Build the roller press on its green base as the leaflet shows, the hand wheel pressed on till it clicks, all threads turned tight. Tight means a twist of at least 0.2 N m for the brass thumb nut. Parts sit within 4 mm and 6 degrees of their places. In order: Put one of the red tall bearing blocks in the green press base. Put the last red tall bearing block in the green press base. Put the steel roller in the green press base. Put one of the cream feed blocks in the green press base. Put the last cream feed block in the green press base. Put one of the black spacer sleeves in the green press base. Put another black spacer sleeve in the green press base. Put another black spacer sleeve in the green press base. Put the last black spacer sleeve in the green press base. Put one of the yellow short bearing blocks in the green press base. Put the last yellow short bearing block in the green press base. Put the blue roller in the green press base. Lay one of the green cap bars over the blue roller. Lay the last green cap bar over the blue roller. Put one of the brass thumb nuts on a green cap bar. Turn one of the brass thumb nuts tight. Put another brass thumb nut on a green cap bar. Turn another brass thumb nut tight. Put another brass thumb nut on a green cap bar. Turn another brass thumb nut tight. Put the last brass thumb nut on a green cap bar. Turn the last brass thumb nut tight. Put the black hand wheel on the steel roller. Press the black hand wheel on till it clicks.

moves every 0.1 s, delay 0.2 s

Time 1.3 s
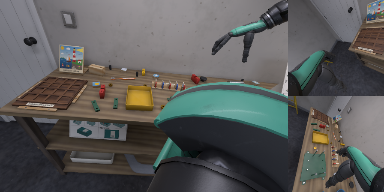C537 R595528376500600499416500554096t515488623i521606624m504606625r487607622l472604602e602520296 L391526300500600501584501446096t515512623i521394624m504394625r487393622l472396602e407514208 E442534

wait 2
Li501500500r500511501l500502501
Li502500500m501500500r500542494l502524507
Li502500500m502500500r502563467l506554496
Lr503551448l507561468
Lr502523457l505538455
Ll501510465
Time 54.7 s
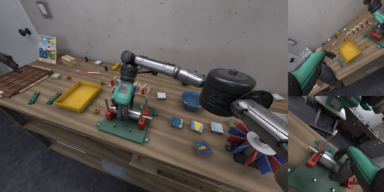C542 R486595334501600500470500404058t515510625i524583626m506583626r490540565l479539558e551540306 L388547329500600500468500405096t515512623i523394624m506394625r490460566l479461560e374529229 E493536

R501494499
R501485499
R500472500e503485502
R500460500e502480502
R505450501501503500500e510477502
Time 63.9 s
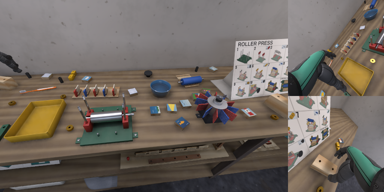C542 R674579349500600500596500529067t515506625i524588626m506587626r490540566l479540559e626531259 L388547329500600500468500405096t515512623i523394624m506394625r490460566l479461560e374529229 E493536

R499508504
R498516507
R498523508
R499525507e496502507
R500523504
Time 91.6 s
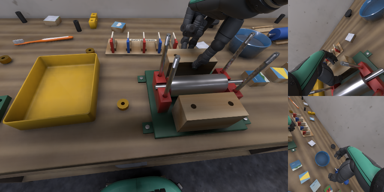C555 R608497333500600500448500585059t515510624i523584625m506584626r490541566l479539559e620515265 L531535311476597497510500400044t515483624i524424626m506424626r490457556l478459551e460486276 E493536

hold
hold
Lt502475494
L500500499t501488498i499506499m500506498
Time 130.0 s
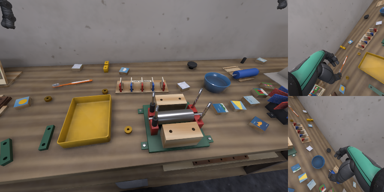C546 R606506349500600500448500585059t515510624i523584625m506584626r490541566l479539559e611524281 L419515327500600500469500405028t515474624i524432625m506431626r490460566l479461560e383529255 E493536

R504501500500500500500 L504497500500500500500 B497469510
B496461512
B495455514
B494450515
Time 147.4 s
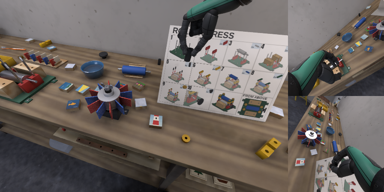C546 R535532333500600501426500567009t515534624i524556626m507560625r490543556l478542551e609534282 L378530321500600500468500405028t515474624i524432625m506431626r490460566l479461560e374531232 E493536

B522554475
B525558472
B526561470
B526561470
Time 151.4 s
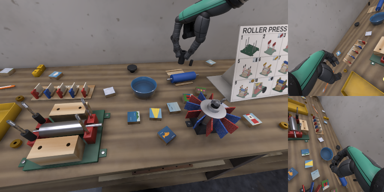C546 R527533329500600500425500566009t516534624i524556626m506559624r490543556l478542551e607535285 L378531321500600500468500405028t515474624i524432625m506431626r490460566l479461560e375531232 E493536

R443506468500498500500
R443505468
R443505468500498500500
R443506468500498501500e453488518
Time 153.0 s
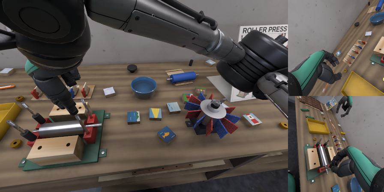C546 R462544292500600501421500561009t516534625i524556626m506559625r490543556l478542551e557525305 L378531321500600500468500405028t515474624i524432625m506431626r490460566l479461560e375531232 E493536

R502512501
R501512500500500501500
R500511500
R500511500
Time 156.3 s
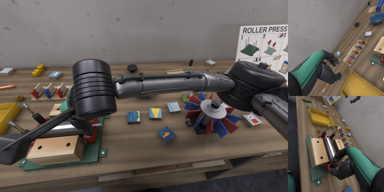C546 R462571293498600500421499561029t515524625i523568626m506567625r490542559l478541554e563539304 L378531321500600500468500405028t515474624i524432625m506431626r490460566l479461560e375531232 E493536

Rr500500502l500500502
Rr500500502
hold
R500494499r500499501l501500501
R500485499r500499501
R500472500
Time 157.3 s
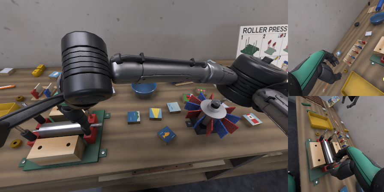C546 R462561293498600500421499561029t515525625i523569626m506569625r490540566l479539559e562535305 L378531321500600500468500405028t515474624i524432625m506431626r490460566l479461560e375531232 E493536

R537481538499515503500e538495495
R544494545499517504500e545504492
R546500547498518504500e545509489
R546501547498518504500
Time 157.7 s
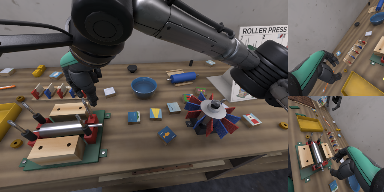C546 R471546303495600499429497571029t515525625i523569626m506569625r490540566l478539560e570529304 L378531321500600500468500405028t515474624i524432625m506431626r490460566l479461560e375531232 E493536

R545500547499518504500
R545500546499518503500
R545500546498518503500
R545500546498518504500
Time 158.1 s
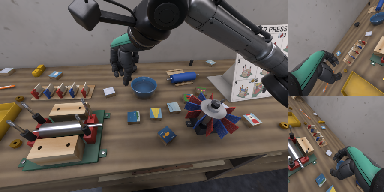C546 R490546322488599498450495586029t515525625i523569626m506569625r490540566l478539560e587532298 L378531321500600500468500405028t515474624i524432625m506431626r490460566l479461560e375531232 E493536

R545500547499519504500e522500486
R545500547499519504500e518498488
R545500546499518504500
R545500545499518504500
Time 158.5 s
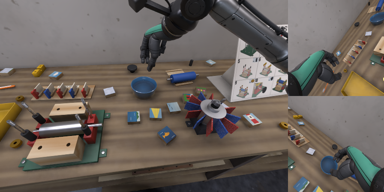C546 R506546339483599499471496596029t515525625i523569626m506569625r490540566l478539560e598534292 L378531321500600500468500405028t515474624i524432625m506431626r490460566l479461560e375531232 E493536

R545500546499518503500
R545502546499518503500
R544505546499518504500
R544510545500518504500
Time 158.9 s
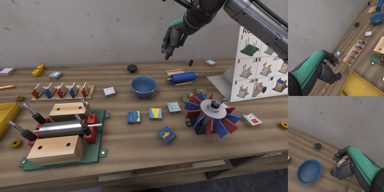C546 R526546361477597503500497600029t515525625i523569626m506569625r490540566l478539560e602534289 L378531321500600500468500405028t515474624i524432625m506431626r490460566l479461560e375531232 E493536

R543515544501518503500e498500502
R542520543501518503500
R541524542502517503500
R539527541502517503500
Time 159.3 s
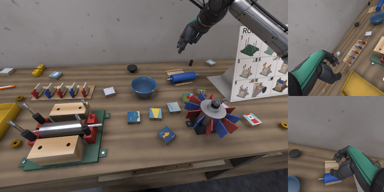C546 R544550380473596508525499597029t515525625i523569626m506569625r490540566l478539560e602535289 L378531321500600500468500405028t515474624i524432625m506431626r490460566l479461560e375531232 E493536

R538529541502517503500
R538529540502516503500
R536529539502515503500
R530524533502513503500
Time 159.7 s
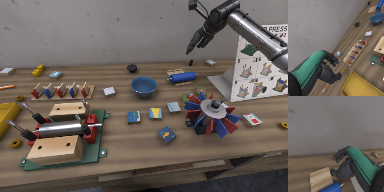C546 R561560397471594516548500588029t515525625i523569626m506569625r490540566l478539560e598537292 L378531321500600500468500405028t515474624i524432625m506431626r490460566l479461560e375531232 E493536

R521517523502510502500
R511509513502506500500
R504503506
hold
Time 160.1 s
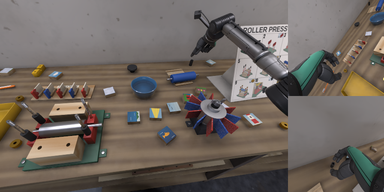C546 R574570411471593522563501578029t515525625i523569626m506569625r490540566l478539560e590538297 L378531321500600500468500405028t515474624i524432625m506431626r490460566l479461560e375531232 E493536

hold
hold
hold
R501508503t500498500i500502500m500502500
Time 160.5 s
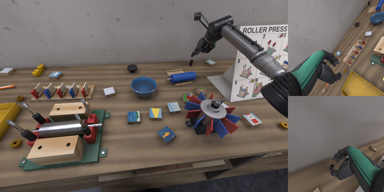C546 R575571412472593524564500577029t515525625i523569626m506569625r490540566l478539560e588538297 L378531321500600500468500405028t515474624i524432625m506431626r490460566l479461560e375531232 E493536

R502516506
R501523506
R501524505
R501523503
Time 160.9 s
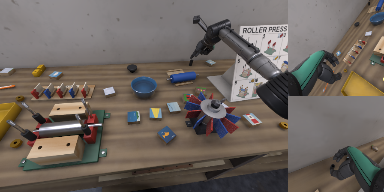C546 R576575414472593524564500577033t515523625i523571626m506570625r490540566l478539560e586539298 L378531321500600500468500405028t515474624i524432625m506431626r490460566l479461560e375531232 E493536

R500518501
R500510499
hold
hold
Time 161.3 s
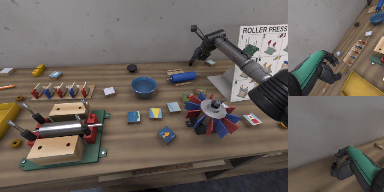C546 R576584415472593524564500577033t515523625i523571626m506571625r490540566l478539560e583542299 L378531321500600500468500405028t515474624i524432625m506431626r490460566l479461560e375531232 E493536

R500499500
hold
Rt500505500i500496500m500497500
R500498500t500507500i500494500m500495500
Rt500507500i500494500m500495500
Rt500506500i500494500m500495500
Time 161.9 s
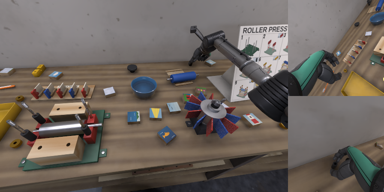C546 R576584415472593524564500577029t515525625i523569626m506569625r490540566l478539560e584542299 L378531321500600500468500405028t515474624i524432625m506431626r490460566l479461560e375531232 E493536

Rt500505500i500494500m500495500
Rt500505500i500494500m500495500
Rt500506500i500493500m500495500
Rt500501499i500498499m500495500
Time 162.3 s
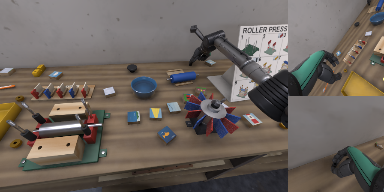C546 R576584415472593524564500577016t515532625i524562626m506563625r490540566l478539560e584542299 L378531321500600500468500405028t515474624i524432625m506431626r490460566l479461560e375531232 E493536

Rt500505498i500497499m500499499
Rt500510496i499496498m500498498r500501498l500501498
Rt501515495i499494498m500496497r500500497l501500497
Rr500500497l501501497
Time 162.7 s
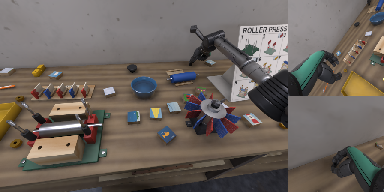C546 R576584415472593524564500577012t515533625i524559626m506560626r490540566l478539560e584542299 L378531321500600500468500405028t515474624i524432625m506431626r490460566l479461560e375531232 E493536

R500498499t501511497m499493497r500500497l501501497
R500490499r500500497
R499482499r500500497l500500498e505490500
R493475493500499501500r500500497l500500498e512491496
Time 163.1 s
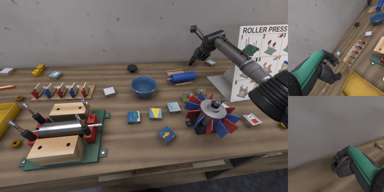C546 R576583415472593524564500577009t515536624i524558625m506561625r490540562l479540556e584542299 L378531321500600500468500405028t515474624i524432625m506431626r490460566l479461560e375531232 E493536

R484474484500497500500e520496491
R472477473500494500500r500501497l500501498e527502486
R462483463500492500500e529505483
R456486458500490500500e526505484
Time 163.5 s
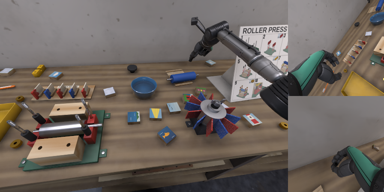C546 R571574411471593524562499578009t515536624i524557625m506561625r490540559l479540553e589540297 L378531321500600500468500405028t515474624i524432625m506431626r490460566l479461560e375531232 E493536

R454485457500490500500r500501499l500501499e520502486
R454486457499490500500e515500490
R454485457499490501500
R454487457499490501500r499501499l500500499
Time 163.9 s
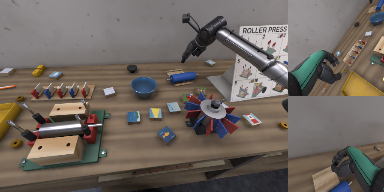C546 R554568394469593521552498585009t515536624i524557625m506561625r490541557l478542552e599541290 L378531321500600500468500405028t515474624i524432625m506431626r490460566l479461560e375531232 E493536

R453485458499490500500
R454486457499490500500
R453485457499490500500e497496503
R454486457499490500500
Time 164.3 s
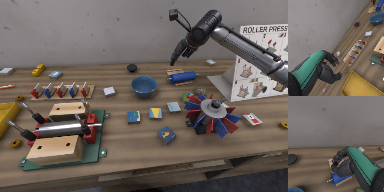C546 R537563378466593516542499591009t515536624i524557625m506561625r490542556l478542551e602541288 L378531321500600500468500405028t515474624i524432625m506431626r490460566l479461560e375531232 E493536

R454485458500489500500
R453486457500489501500
R454485458499490501500
R454485457499490500500e479494514
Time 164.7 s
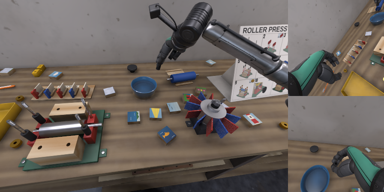C546 R516557358465593511527499596009t515536624i524557625m506561625r490542556l478542551e600540290 L378531321500600500468500405028t515474624i524432625m506431626r490460566l479461560e375531232 E493536

R454485458500490500500e476493515
R454486457500490500500e473493515
R454487457499491500500e467494516
R454485458499491500500e465492515
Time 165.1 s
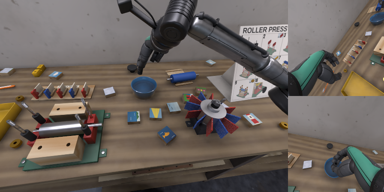C546 R497551341463593506513499599009t515536624i524557625m506561625r490542556l478542551e592538295 L378531321500600500468500405028t515474624i524432625m506431626r490460566l479461560e375531232 E493536

R454486458500490500500e462491514
R455485458500490500500e460489512
R456487458500490500500e458489510
R458487460500491501500e458489507
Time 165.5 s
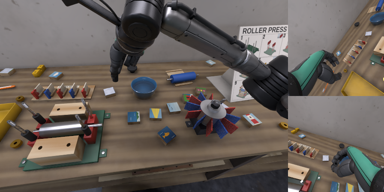C546 R481546325463593502502499600009t515536624i524557625m506561625r490542556l478542551e578535302 L378531321500600500468500405028t515474624i524432625m506431626r490460566l479461560e375531232 E493536

R462490465500492501500e462491504
R475500477499495501500e476497501
R489511489
R498511498500499500500
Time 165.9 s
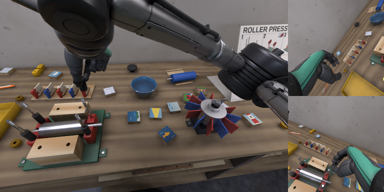C546 R462541307463593497488499599009t515536624i524557625m506561625r490542556l478542551e561531305 L378531321500600500468500405028t515474624i524432625m506431626r490460566l479461560e375531232 E493536

hold
hold
R500500499t500509497i498494498r500501500
R500500499
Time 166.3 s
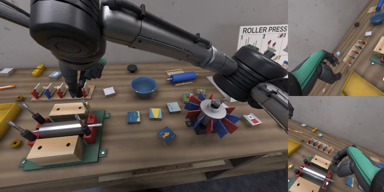C546 R461544306463593496487499599009t515536624i524557625m506561625r490542556l478542551e558532305 L378531321500600500468500405028t515474624i524432625m506431626r490460566l479461560e375531232 E493536

R500500500501497498500
R499501500503493496500
R499501500505490494500
R499502500506489494500
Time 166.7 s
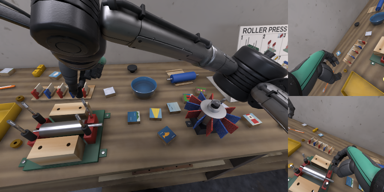C546 R460544306465594496484498599009t515535624i523557625m505561625r490543556l478542551e559532305 L378531321500600500468500405028t515474624i524432625m506431626r490460566l479461560e375531232 E493536

R499502500505490494500
R499501499504492495500
R499500499502495497500
Rt500510497i499496498m501493497
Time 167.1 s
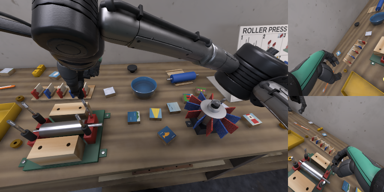C546 R460545306474596498470493595009t515535624i523557625m505561625r490543556l478542551e559530305 L378531321500600500468500405028t515474624i524432625m506431626r490460566l479461560e375531232 E493536

hold
hold
Re503493500
Re507482500
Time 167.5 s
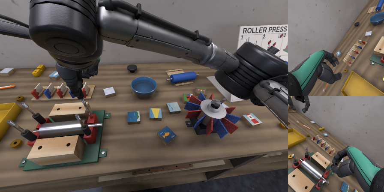C546 R460546306475597499466493594009t515535624i523557625m507561625r490543556l478542551e559530305 L378531321500600500468500405028t515474624i524432625m506431626r490460566l479461560e375531232 E493536

R500499500e509474499
Re509474498
hold
hold
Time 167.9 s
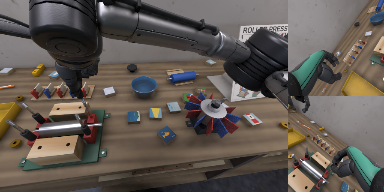C546 R460545306475597499467493594009t515535624i523557625m507561625r490543556l478542551e561524305 L378531321500600500468500405028t515474624i524432625m506431626r490460566l479461560e375531232 E493536

hold
hold
R500501500499500497500e496494499
R499503500497500494500
R499506500498500494500
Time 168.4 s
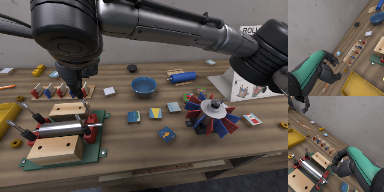C546 R460545306475597499467493594009t515535624i523557625m507561625r490543556l478542551e562520304 L378531321500600500468500405028t515474624i524432625m506431626r490460566l479461560e375531232 E493536

R500510500
R500512500500500499500t502511497i500497499
R501512500
R500510500
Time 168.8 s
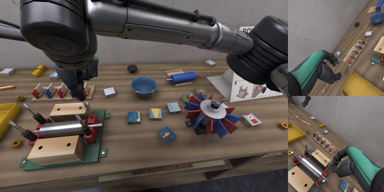C546 R460548306482598496466497594009t515535624i523557625m507561625r490543556l478542551e560519305 L378531321500600500468500405028t515474624i524432625m506431626r490460566l479461560e375531232 E493536

R500508500
R500505499
hold
R500500500
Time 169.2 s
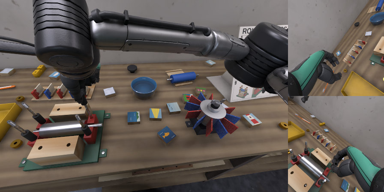C546 R460552306482598496466498594009t516535624i524557625m507561625r490543556l478542551e560521305 L378531321500600500468500405028t515474624i524432625m506431626r490460566l479461560e375531232 E493536

hold
R500501500t500513496i499495499m499491496
R500508500t501518494i498493498m499489495
R500516500t501518493i498492497m499488494
R500524500t501518493
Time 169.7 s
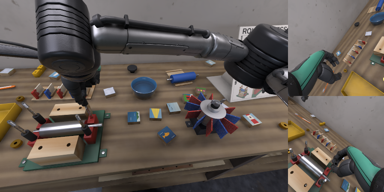C546 R460554306482598496466498594009t516535624i524557625m507561625r490543556l478542551e560522305 L378531321500600500468500405028t515474624i524432625m506431626r490460566l479461560e375531232 E493536

R500528500
R501528500e504510501
R501524499
R500518500
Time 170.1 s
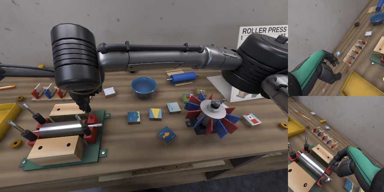C546 R460562306482598496466498594007t516536624i524556625m506561625r490543556l478542551e561526305 L378531321500600500468500405028t515474624i524432625m506431626r490460566l479461560e375531232 E493536

R500511500t500515495i499495499m499489495
R500505500
hold
Rt500517494i499494498m500488495
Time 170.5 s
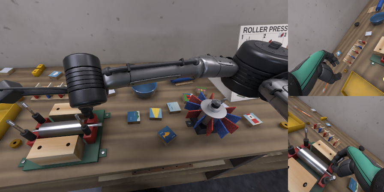C546 R460570306482598496466498594008t516536624i524556625m506561625r490543556l478542551e561529305 L378531321500600500468500405028t515474624i524432625m506431626r490460566l479461560e375531232 E493536

R500501500t501518493m500488494
Rt500514495i499495498m500491496
Rt500505499i499499500m499497499
Rt500499500i500501500m499500500
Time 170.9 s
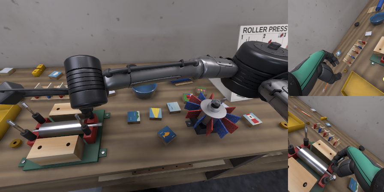C546 R460570306482598496466498594007t516536624i524555625m506561625r490543556l478542551e561529305 L378531321500600500468500405028t515474624i524432625m506431626r490460566l479461560e375531232 E493536

Rt500499500i500502500m500501500
Rt500498500i500502500m500502500
Rt500498500i500503500m500503500
Rt500494500i500508500m500506500r500499501l500499501
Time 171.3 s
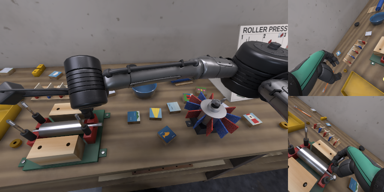C546 R460570306482598496466498594010t516534624i524557625m506562625r490543556l478542551e561529305 L378531321500600500468500405028t515474624i524432625m506431626r490460566l479461560e375531232 E493536

Rt499489500i500513500m500511500r500500503
Rt499485500i500517500m500515500r500499504l501498505
Rt500483500i500518500m500517500r500499503l501499504
Rt500482500i500518500m500518500r500498506l501499506
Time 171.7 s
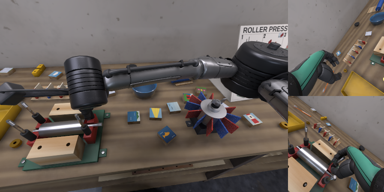C546 R460570306482598496466498594020t516530624i524562625m506566625r490543557l478541551e561529305 L378531321500600500468500405028t515474624i524432625m506431626r490460566l479461560e375531232 E493536

Rt500482500i500518500m501518500
Rt500482500i500517500m501518500r500499504l501499504
Rt500482499i500515500m500515500r500500502l500500502
Rt502483497m500508500
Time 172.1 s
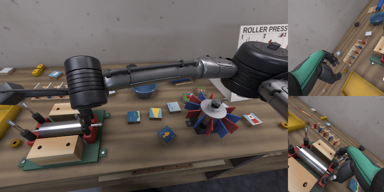C546 R460570306482598496466498594068t515507625i524588626m506591625r490541564l479539558e561529305 L378531321500600500468500405028t515474624i524432625m506431626r490460566l479461560e375531232 E493536

Rt503487496m500502500r500500501
Rt505492497i500501500
Rt506496499
R500498500t504499500
